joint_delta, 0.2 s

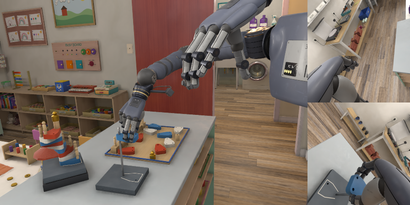R joints 73 60 -86 98 78 -41 -20, 586 -263 197, 20 -14 -97, 59 81 0, 44, tips 15 18 124, 24 76 125, 6 77 125, -10 42 56, -22 42 51. L joints 97 47 -67 114 72 -98 61, 520 178 466, 0 0 -100, -100 0 0, 96, tips 15 12 123, 21 -106 124, 4 -106 125, -13 -107 122, -28 -104 102. Torso joints 794. Base. Camera 760 546 541, -30 -92 -26, -95 32 -5

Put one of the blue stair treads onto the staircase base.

R469483470469481557495485t505543484i498477494m499477492r500500500l500500500 L499501500501500501500500
